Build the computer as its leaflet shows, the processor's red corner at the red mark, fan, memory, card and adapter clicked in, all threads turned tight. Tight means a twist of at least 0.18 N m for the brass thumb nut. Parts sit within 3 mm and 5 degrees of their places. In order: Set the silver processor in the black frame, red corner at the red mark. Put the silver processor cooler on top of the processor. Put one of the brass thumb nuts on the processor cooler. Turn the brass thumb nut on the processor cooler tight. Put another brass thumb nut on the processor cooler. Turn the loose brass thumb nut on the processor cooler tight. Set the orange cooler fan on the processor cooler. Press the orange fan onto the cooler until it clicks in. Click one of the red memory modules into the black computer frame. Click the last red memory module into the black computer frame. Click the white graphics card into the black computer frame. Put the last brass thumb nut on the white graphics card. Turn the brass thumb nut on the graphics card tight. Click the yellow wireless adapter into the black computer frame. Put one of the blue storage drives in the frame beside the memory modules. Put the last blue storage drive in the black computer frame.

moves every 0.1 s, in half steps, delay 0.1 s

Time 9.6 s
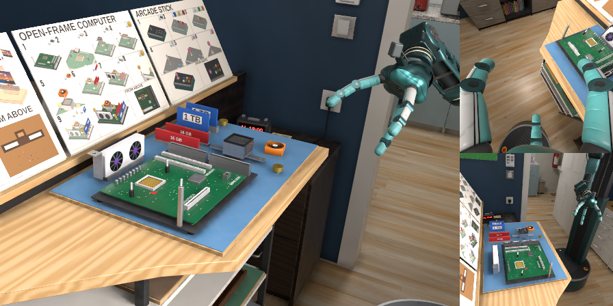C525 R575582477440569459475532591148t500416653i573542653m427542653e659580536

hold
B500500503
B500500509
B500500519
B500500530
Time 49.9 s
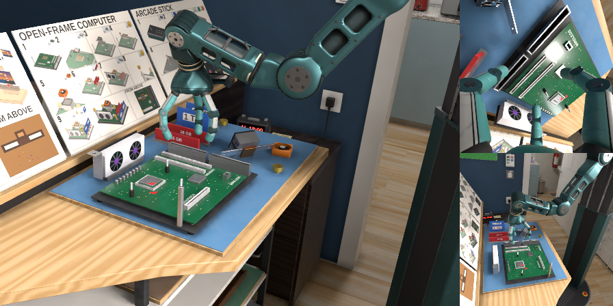C525 R490612529506597475478477405094t500440653i546526653m453527653e544566507

R555504592484514475500t500508500
R559504585483516472500t500498500i495497500m505497500
R563504573483518472500t500503500i491495499m509495499
R562504561485520473500t500501500i499500500m501500500
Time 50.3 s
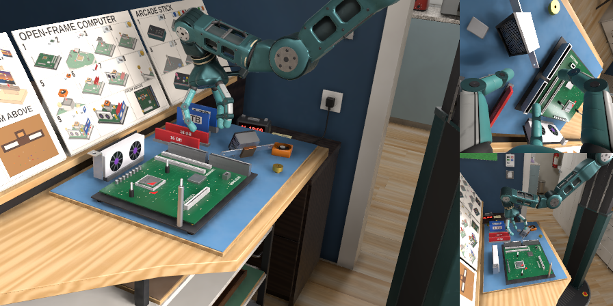C525 R502612548519590460463469412083t500448653i543525653m457525653e541559522

R556506544489518478500t500507499i497498499m503498499
R545506529492514482500t500502500i505503500m495503500
R534508517493510487500t500501500
R523510508498506492500
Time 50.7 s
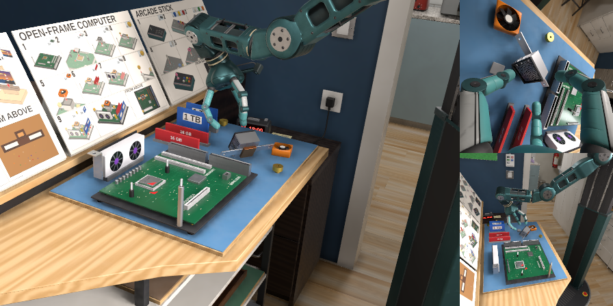C525 R515613558528581448447468422075t500451652i539522652m461523652e540552533

R512510502500504496500
R504506500
hold
hold
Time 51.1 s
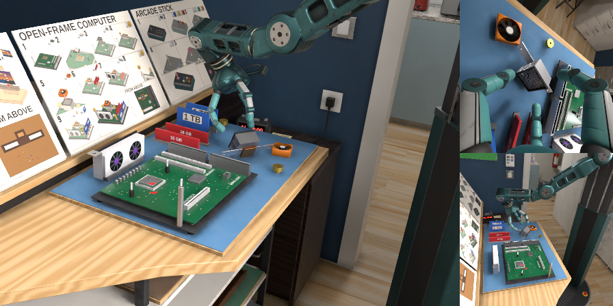C525 R518615559529579446443469424082t500451652i542525652m457525652e541551535

R504512493
R507524488
R508532482
R508532482
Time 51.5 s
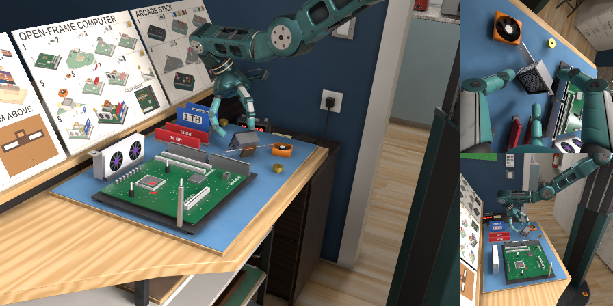C525 R519618557529579446443469424082t500451652i542525652m457525652e541552534

R510528482
R508524486
R506516489500500500500
R504512493
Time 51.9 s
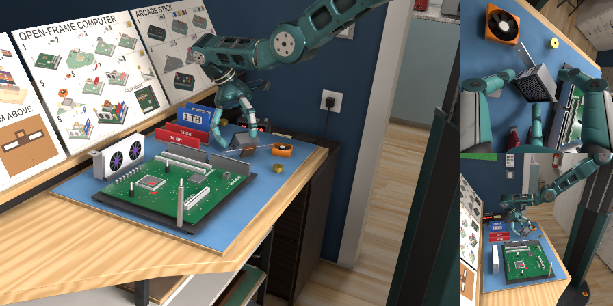C525 R521624553529579446443469424082t500451652i543525652m457525652e543555531

R502506496
hold
hold
Rt500506500i495497500m505497500
Rt500511500i490494500m510494500
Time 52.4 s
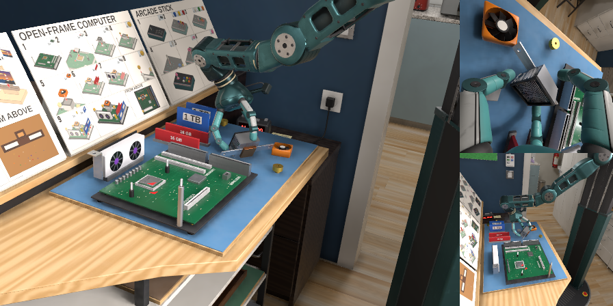C525 R521625553529579446443469424082t500451652i543525652m457525652e543556531

Rt500512500i490494500m510494500
Rt500512500i490494500m510494500
Rt500499500i490494500m499500500
Rt500506498i495497498m508495498
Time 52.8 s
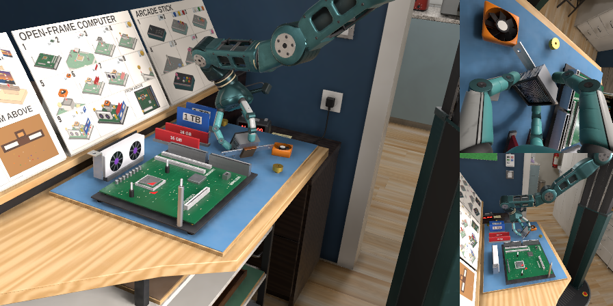C525 R521625553529579446443469424062t500460653i531518652m464521653e543556531

Rt500513496i489494496m517490495
Rt500519494i484491493m523486492
hold
hold
R496490507t500517495
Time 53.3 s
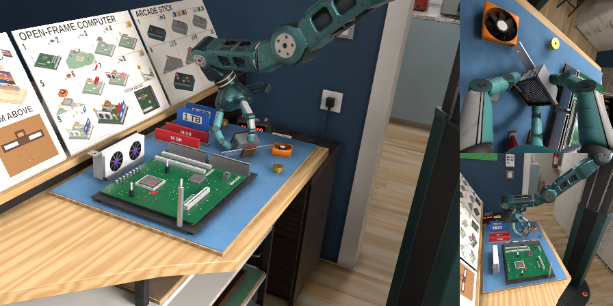C525 R521625553529579446443469424058t500461652i529517651m465520652e543556531

R491478513m522487492
R483464514501496503500i489494496m522486492
R477456508502492508500t500518495i493496498m522486492
R463460496507486516500m522485492
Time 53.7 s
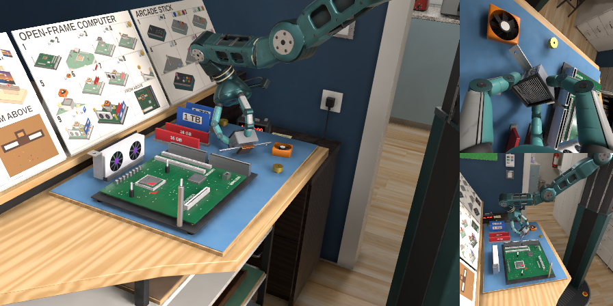C525 R518620555529580447445469423054t500461652i524514650m465520652e542555531

R453468481511482522500m522485492
R450476470513482526500m521485492
R451480464515482527500t500517495m521485492
R452480455518482526500m521484492
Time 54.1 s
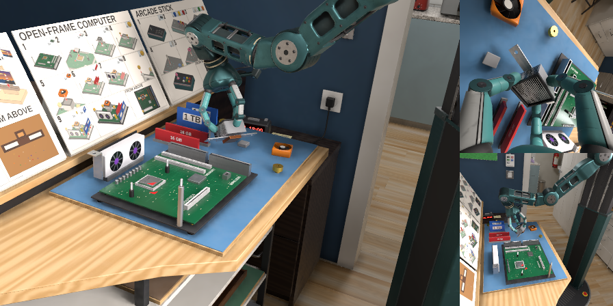C525 R508614551521588458460468414055t500461652i524514650m465520652e544561523

R453478449518484526500m521484492
R454476438519486524500m521483492
R456476430521488525500i493497498m520483492
R457478420522488526500m520483492
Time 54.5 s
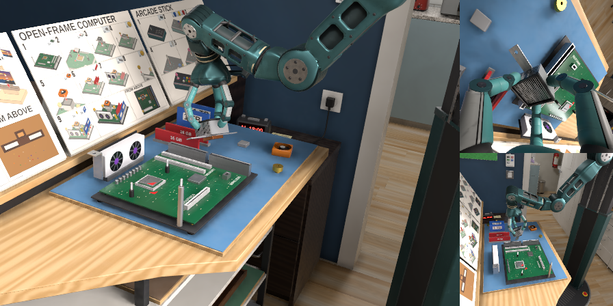C525 R498609540508596473476476406055t500461652i524514650m465520652e548567511

R456480414523488524500m520482492
R457484412522490521500m520482491
R457488412522490521500m519482491
R458494415524488522500t499517495i494497498m519482492
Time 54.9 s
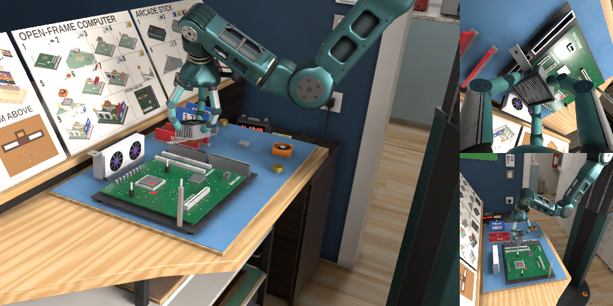C525 R489606525494599488486488402055t500461652i524514651m465520652e550570501

R455498416524486522500t499517495i494497498m518482492
R453504419522486521500t499517495i494497498m518482492
R454510422522488521500t499517495i495498498m518482492
R460516435520490518500t499517495m518481492
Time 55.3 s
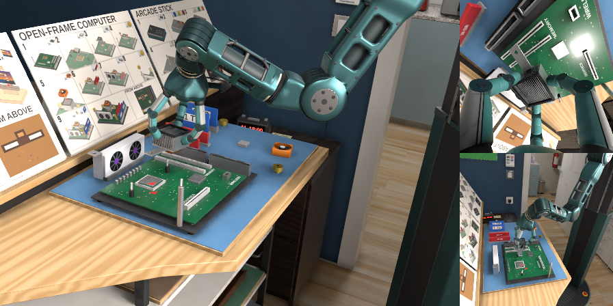C525 R479606508479598505496504400055t500461652i524514651m465520652e553572491

R466518449517490514500t499517495m518481492
R475516466512492511500t499517495i496498499m518481492
R486514479507494508500t499517495m518481492
R494510490t499517495i496498499m518481492
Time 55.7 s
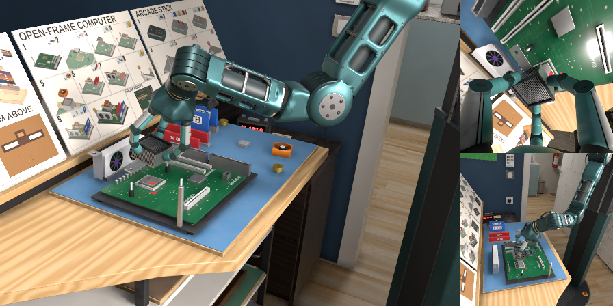C525 R471610496467593516502518402055t500461652i525514651m465520652e554572484

R499506497502500501500t499517495i496498499m518480492
R500502500t499517495i496498499m517480492
Rt499517495i497499499m517480492
Rt499517495m517480492
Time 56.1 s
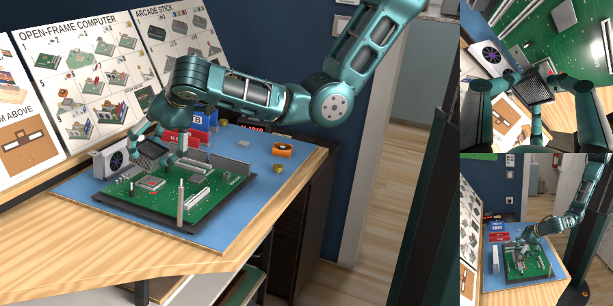C525 R471611495466592518502519402055t500461652i525514651m465520652e554572484

Rt499517495i497499499m517480492
Rt499517495i497499499m517480492
R500498500497500496500t499517495i497499499m517480492
R500498500495500493500t499517495i497499499m517480492
R500498500493498487500t499517495i497499499m517480492
R502500501491498484500t499517495i497499499m517480492
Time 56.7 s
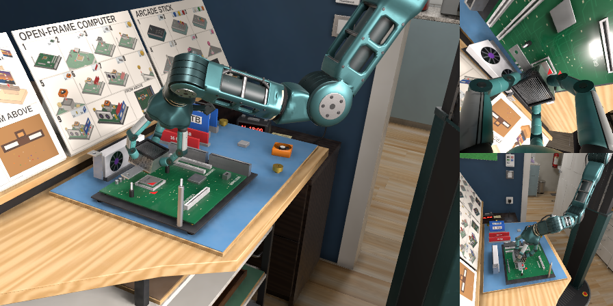C525 R470611495470594515503517401055t500461652i525514651m465520652e551571484

R501500503490500481500t499517495i497499499m517480492
R499498502491500484500t499517495i497499499m517480492
R500498500493500487500t499517495i497499499m517480492
R500498500496500491500t499517495i497499499m517480492
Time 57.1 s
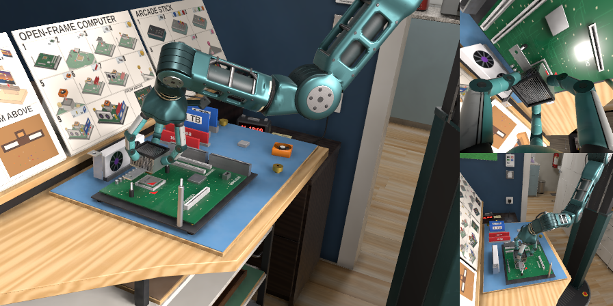C525 R471611495481598509505510401055t500461652i525514651m465520652e547568485

Rt499517495i497499499m517480492
R503498499499500497500t499517495i497499499m517480492
R503500499t499517495i497499499m517480492
Rt499517495i497499499m517480492
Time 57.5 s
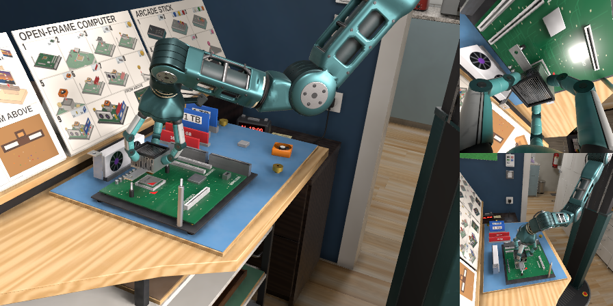C525 R471611495485599507506508400055t500461652i525514651m465520652e545567485

Rt499517495i497499499m517480492
Rt499517495i497499499m517480492
Rt499517495i497499499m517480492
R500502500t499517495i497499499m517480492
R500506500t499517495i497499499m517480492
R500506500t499517495m517480492
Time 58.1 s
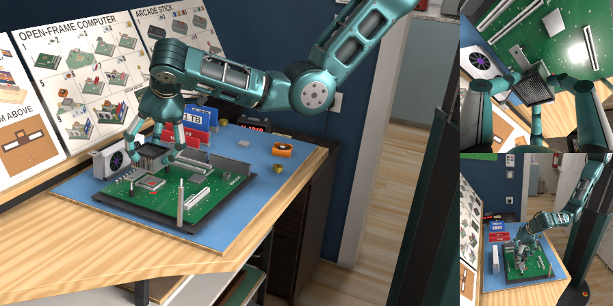C525 R471612495485599507506508400055t500461652i525514651m465520652e545567485

R500504500t499517495i498499500m517480492
R500504500t499517495m517480492
R502508501t499517495m517480492
R502510501t499517495i497499499m517480492
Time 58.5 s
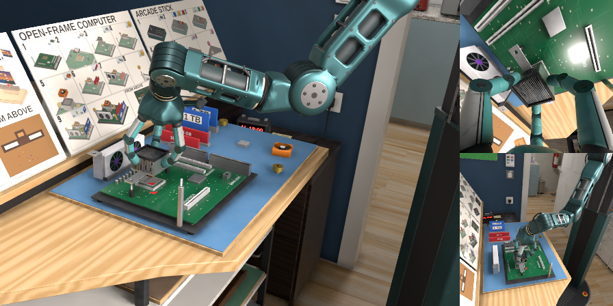C525 R471613495485599507506508400055t500461652i525515651m465520652e545567485

R500510500t499517495i497499499m517480492
Rt499517495i497499499m517480492
Rt499517495i497499499m517480492
Rt499517495i497499499m517480492
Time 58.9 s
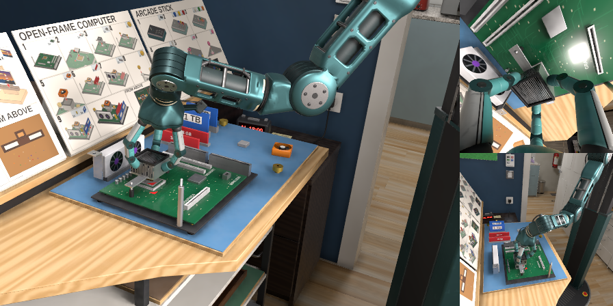C525 R471615495485599507506508400055t500461652i525515651m465520652e545567485

Rt499517495i497499499m517480492
Rt499517495i498499499m517480492
R500504500t499517495m517480492
R500510500t499517495m517480492
R502512501t499517495m517480492
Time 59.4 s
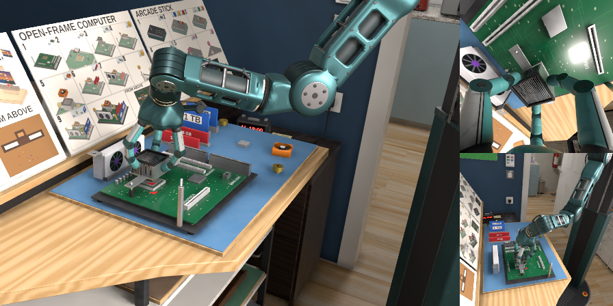C525 R471616495485599507506508400055t500461652i525515651m465520652e545567485

R502512501t499517495m517480492
Rt499517495m517480492
Rt499517495i498500500m517480492
Rt499517495i498500500m517480492
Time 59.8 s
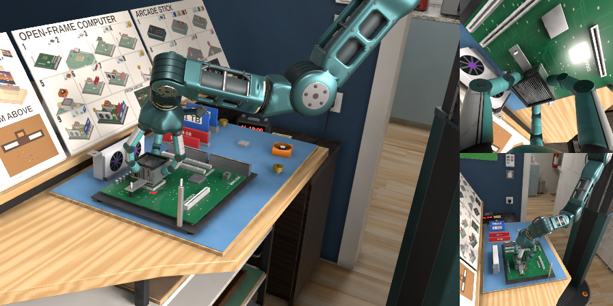C525 R471618495485599507506508400055t500461652i525515651m465520652e545567485

R500502500t499517495i498500500m517480492
Rt499513497m513485495
Rt500504499i499500500m505495499
Rt500499500i501500500m499500500
Rt500499500i501501500
Rt500498500i502501500m499501500
R498502499t500498500i503502500m499501500
Rt500495500i507504500m495503500
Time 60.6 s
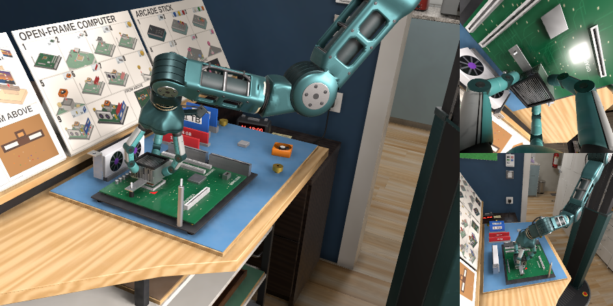C525 R471618495485599507506508400061t500458652i527516651m463521652e545567485

Rt500493500i512507501m494504500
Rt500495500m496502500
Rt500499500i508504501m500500501
Rm502499500
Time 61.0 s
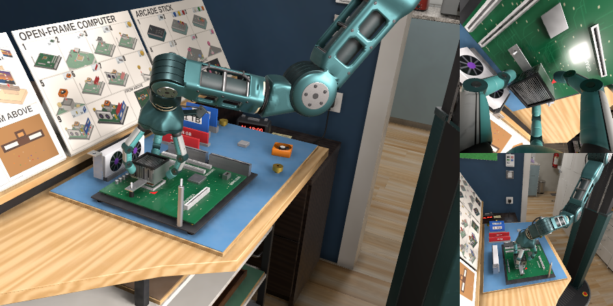C525 R471618495485599507506508400076t500452652i537522652m458524652e545567485

R500496500
R500490500t500501500
R500478500
R500470500
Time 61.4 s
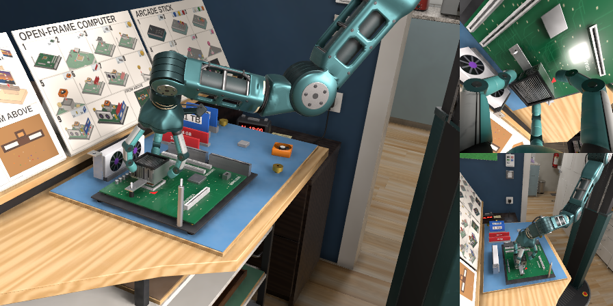C525 R471616495485599507506508400075t500453652i540523652m460523652e545567485

R502478501
hold
hold
hold
R499488502t500505500i495497500m505497500
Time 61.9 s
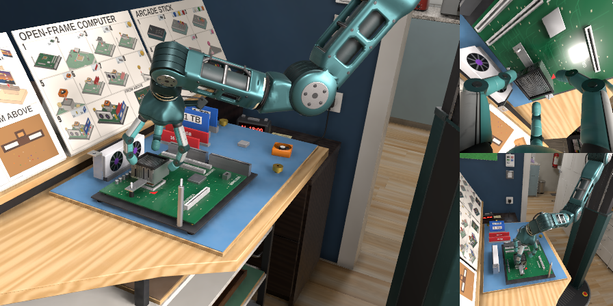C525 R471613495485599507506508400075t500453652i540523652m460523652e545567485

R500472504t500511500i490494500m510494500
R500452512498498504500t500512500i490494500m510494500
R504440523499498506500t500512500i489494500m510494500
R507430545501496510500t500512500i489494500m510494500
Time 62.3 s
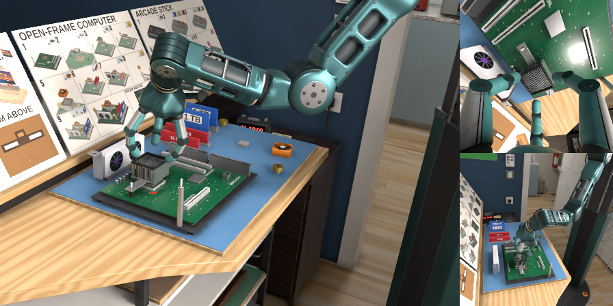C525 R471606497483598506507507400055t500464652i531518653m469518652e545567486

R508426564504496514500t500503500i499499500m502499500
R511432579505494516500t500505499i493496498m507496498
R512442586506494517500t500502500i498499500m502499500
R513452594507492516500t500504500i496498500m504498500
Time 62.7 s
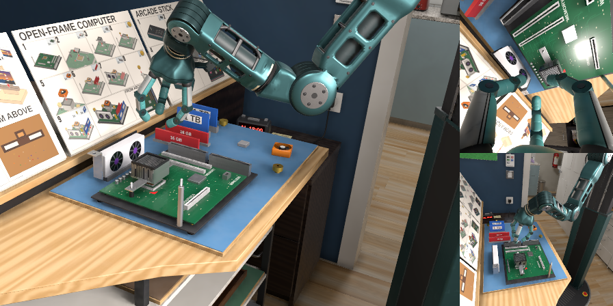C525 R472592509475596508509510401041t500471652i525514652m475515652e547569490

R512458598510492515500t500503501i498499501m502499501
R511464600511492513500t500506498i493496497m507496497
R511468600513494509500t500501500i499499500m501499500
R510472602513494505500
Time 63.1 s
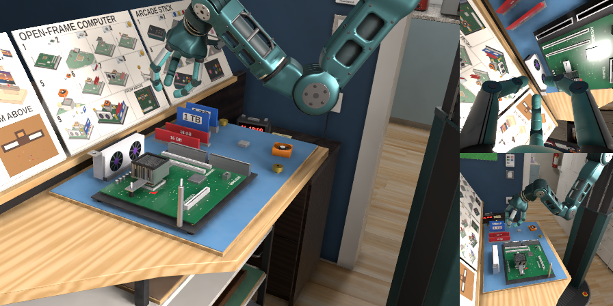C525 R475582532463592512514519403028t500477652i519511651m481511651e552571500

R512476603513494501500
R511480604511494497500
R511484604509492491500
R508486605507492488500
